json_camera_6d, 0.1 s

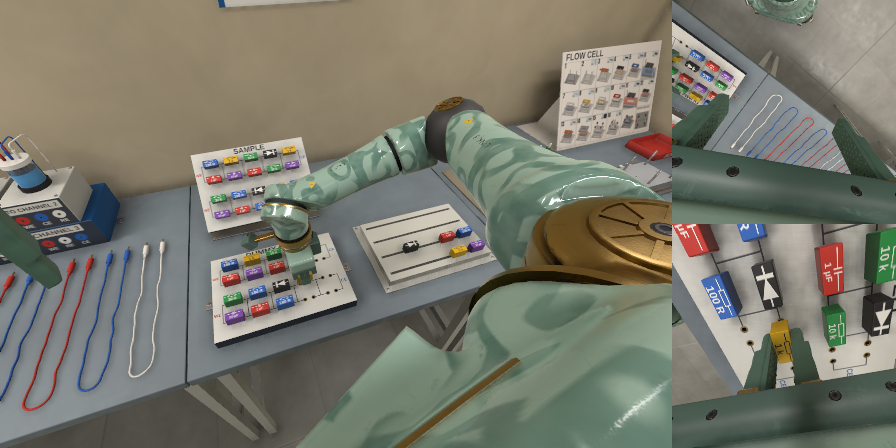R -70 113 643, 7 68 73, -31 -68 66, 16. L -266 64 190, 0 69 72, -72 50 -48, 110. Base. Head -44 46. Camera 596, 0 -69 -72
{"right": {"position": [-0.070, 0.113, 0.643], "rotation": [-0.947, 0.275, -0.168, -0.314, -0.678, 0.664], "gripper": 0.016}, "left": {"position": [-0.266, 0.064, 0.190], "rotation": [0.693, 0.519, -0.501, -0.721, 0.498, -0.481], "gripper": 0.110}, "base": [0.000, 0.000, 0.000], "head": [-0.764, 0.803]}

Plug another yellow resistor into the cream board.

{"right": {"position": [-0.069, 0.122, 0.651], "rotation": [-0.946, 0.277, -0.167, -0.316, -0.680, 0.662], "gripper": 0.000}, "left": {"position": [-0.266, 0.065, 0.190], "rotation": [0.692, 0.519, -0.501, -0.722, 0.498, -0.481], "gripper": 0.110}, "base": [0.000, 0.000, 0.000], "head": [-0.762, 0.802]}
